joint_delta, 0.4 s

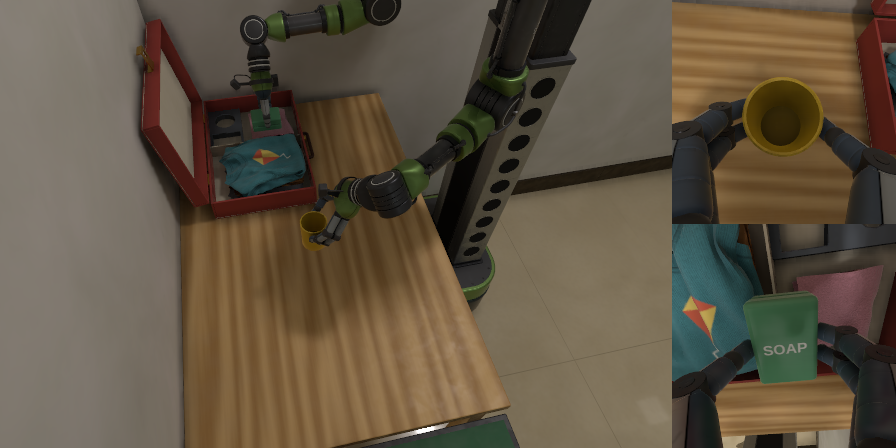R joints -1 15 73 40 -87 91, 560 -142 135, 0 0 -100, -3 -100 0, 54, tips 0 -35 145, 12 36 147, -12 36 146. L joints 32 -8 99 54 -89 39, 494 314 172, 63 -4 -77, -6 -100 0, 55, tips 0 35 145, 12 -37 146, -12 -36 146. Torso joints 777. Base. Camera 591 953 1050, -13 -58 -80, -98 21 1

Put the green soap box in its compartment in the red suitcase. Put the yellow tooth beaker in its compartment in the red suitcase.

R533602318497534419485t500514497i500486498m500487498 L376521474506538520485t500486497i500514498m500512498 B500500500
